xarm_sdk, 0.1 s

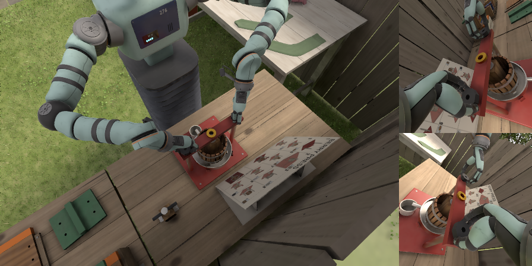R 512 -175 264, 0 -1 -100, 43 90 -1, 31, tips 12 18 104, 18 61 105, 3 61 105. L 511 55 265, -1 1 -100, -75 66 1, 32, tips 14 -17 104, 17 -62 106, 3 -62 106. Base. Camera 789 -261 966, -38 21 -90, 57 82 -5
right.set_servo_cartesian([511.9, -175.2, 264.2, -179.6, 0.1, 154.3])
right.set_gripper_position(322)
right.move_thumb(11.6, 17.8, 104.3)
right.move_index(18.3, 61.3, 105.2)
right.move_middle(2.9, 60.7, 105.1)
left.set_servo_cartesian([511.3, 54.9, 264.5, 179.3, 0.2, -131.2])
left.set_gripper_position(340)
left.move_thumb(13.6, -17.1, 104.5)
left.move_index(17.5, -62.0, 105.6)
left.move_middle(3.0, -61.8, 105.6)
base.move(0.0, 0.0, 0.0)

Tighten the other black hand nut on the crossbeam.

right.set_servo_cartesian([511.3, -174.8, 264.7, -179.8, 0.0, 130.6])
right.set_gripper_position(173)
right.move_thumb(14.2, 27.7, 102.3)
right.move_index(17.3, 54.3, 104.2)
right.move_middle(3.4, 57.1, 104.1)
left.set_servo_cartesian([511.6, 55.1, 264.2, 180.1, -0.2, -141.6])
left.set_gripper_position(195)
left.move_thumb(13.5, -19.0, 104.5)
left.move_index(18.0, -60.9, 105.5)
base.move(-0.1, 0.0, 0.0)
